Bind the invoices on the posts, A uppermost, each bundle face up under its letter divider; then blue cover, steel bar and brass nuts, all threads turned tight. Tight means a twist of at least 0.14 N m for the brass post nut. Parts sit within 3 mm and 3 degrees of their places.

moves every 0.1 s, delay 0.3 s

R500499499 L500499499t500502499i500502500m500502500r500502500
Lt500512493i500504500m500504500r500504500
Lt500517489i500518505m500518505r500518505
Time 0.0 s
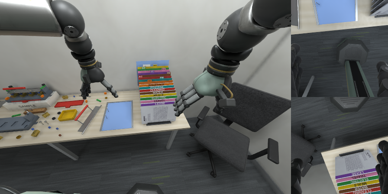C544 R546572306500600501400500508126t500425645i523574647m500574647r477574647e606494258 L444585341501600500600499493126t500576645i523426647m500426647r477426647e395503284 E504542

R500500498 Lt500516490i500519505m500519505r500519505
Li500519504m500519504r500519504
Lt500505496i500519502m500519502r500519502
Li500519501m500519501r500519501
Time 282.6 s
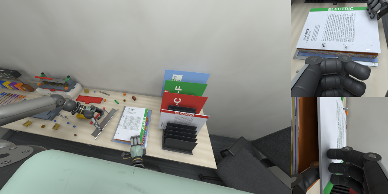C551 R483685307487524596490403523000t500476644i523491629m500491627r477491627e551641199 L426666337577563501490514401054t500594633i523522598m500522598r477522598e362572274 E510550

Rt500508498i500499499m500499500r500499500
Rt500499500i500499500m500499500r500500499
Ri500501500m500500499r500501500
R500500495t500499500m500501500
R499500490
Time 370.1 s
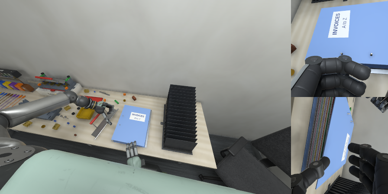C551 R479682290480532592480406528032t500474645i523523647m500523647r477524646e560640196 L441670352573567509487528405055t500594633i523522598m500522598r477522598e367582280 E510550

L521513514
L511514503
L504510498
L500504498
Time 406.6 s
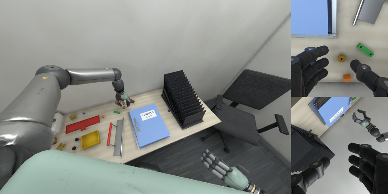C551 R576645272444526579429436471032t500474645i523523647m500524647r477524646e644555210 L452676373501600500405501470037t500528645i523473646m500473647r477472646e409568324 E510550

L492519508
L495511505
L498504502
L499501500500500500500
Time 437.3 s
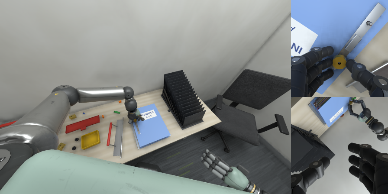C551 R576645272444526579429436471032t500474645i523523647m500524647r477524646e643555210 L478685340503600504436505423021t500520645i523482647m500481647r477483647e409589319 E510550

L499500501500550500500t500489495i500503498m500507497r500504498
L499499501500552500500t500489496i500504499m500508498r500504499
L500499501500552500500
L501499501499552500500t500491497e507488507
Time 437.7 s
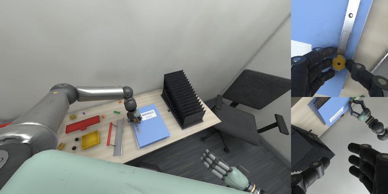C551 R576645272444526579429436471032t500474645i523523647m500524647r477524646e644555210 L478685339505600502408505461020t500519645i523484646m500480647r477486646e409587320 E510550

L501499500499552499500m500509497
L501499500500553499500
L501499499500553500500t500491497e512488508
L501499499500552500500m500509497
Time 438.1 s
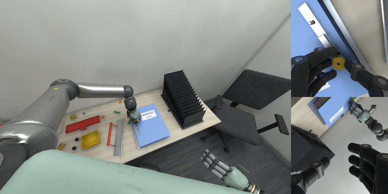C551 R576645272444526579429436471032t500474645i523523647m500524647r477524646e644555210 L478685340505600497407506537020t500518644i523488645m500480647r477489645e411582322 E510550

L500499499499552500500
L500499499499552500500
L500499498500552500500e515485507
L500499498500553500500
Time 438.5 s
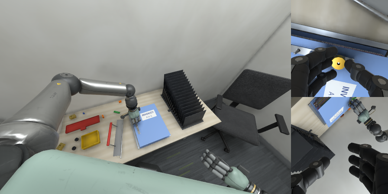C551 R576645272444526579429436471032t500474645i523523647m500524647r477524646e643555210 L478684340502600495462506592020t500517644i523488645m500480647r477489645e415577325 E510550

L499499498499552500500
L499499498499552500500r500501500
L498499498500552500500
L498499498500552500500m500509497
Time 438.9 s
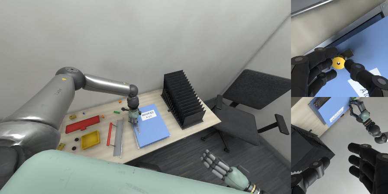C551 R576645272444526579429436471032t500474645i523523647m500524647r477524646e643555210 L478685340498600494539506592019t500517644i523488645m500480647r477489645e421572328 E510550

L497500498500552501500t500491497e508496502
L497501498499552501500t500495499i500498501m500506499r500498501
L497502497499551500500m500502500r500497501e500501500
L497502497499552500500t500497499e494507498
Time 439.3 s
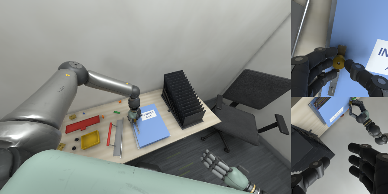C551 R576645272444526579429436471032t500474645i523523647m500524647r477524646e643555210 L479684340494600498593506537017t500516644i523488645m500482646r477490645e426566329 E510550

L496502497499552500500e496503499
L496502498500548501500e499498500
L496502498500530501500e500499500
L496502499500510500500e500500500
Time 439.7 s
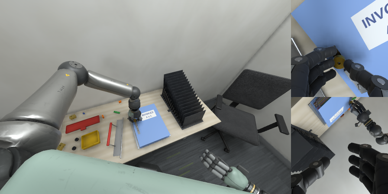C551 R576646272444526579429436471032t500474645i523523647m500524647r477524646e643556210 L479684340495600502592506460014t500516644i523486646m500484646r477488646e425567330 E510550

L495502499500502500500e500501500
Le500501500
hold
Li500499500
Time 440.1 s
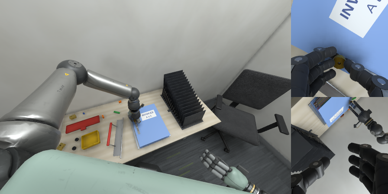C551 R576645272444526579429436471032t500474645i523523647m500524647r477524646e643555210 L479684340496600505571506430014t500516644i523486646m500484646r477487646e425565330 E510550

Lt500499499i500497500m500498500r500497500
Lt500505501i500493501m500494501r500492501
Lt500509501i500491501m500492501r500489501
Lt500509501i500492501m500493501
Lt500508500i500495500
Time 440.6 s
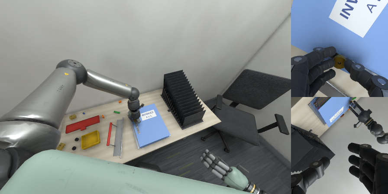C551 R576645272444526579429436471032t500474645i523523647m500524647r477524646e643555210 L479684340496600504571506429016t500517644i523484646m500484645r477486646e425565330 E510550

Lt500506500
hold
Lt500505501
L500498498
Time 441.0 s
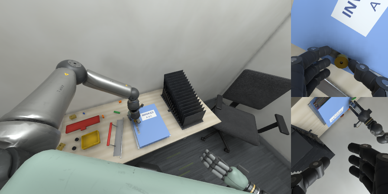C551 R576645272444526579429436471032t500474645i523523647m500524647r477524646e643555210 L478685340496600504571506430030t500525644i523476647m500476646r477476647e425565329 E510550

L500496498500496500500
L500495499500478500500t500505501
L499496500500458500500t500501500
L499498500501449500500t500498500
L498500500501449500500t500497500
